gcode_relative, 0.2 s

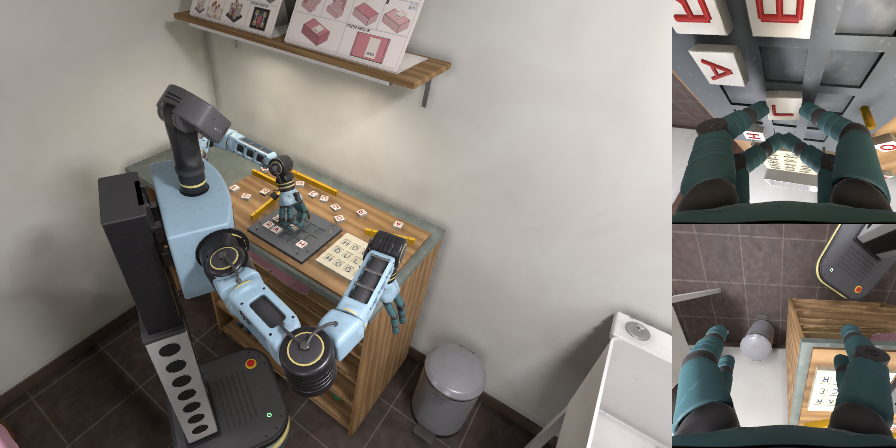R 392 -343 163, 0 0 -100, -50 86 0, 112, tips 19 -66 131, 19 66 131, -19 66 131, -19 -66 131. L 385 178 51, 8 -44 -89, 90 42 -13, 27, tips 19 21 130, 19 -22 131, -19 -5 126, -19 5 126. Base. Camera -15 -844 967, 37 68 -64, 90 -44 5

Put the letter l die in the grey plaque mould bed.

T2 G91 G1 X-0.3 Y-0.3 Z-0.6 A1.1 B-1.8 C0.0 S12.4
T2 M100 (thumb) 0.0 20.4 10.4
T2 M100 (index) 0.0 -28.2 19.0
T2 M100 (middle) 0.0 -17.4 13.1
T2 M100 (ring) 0.0 18.2 13.9
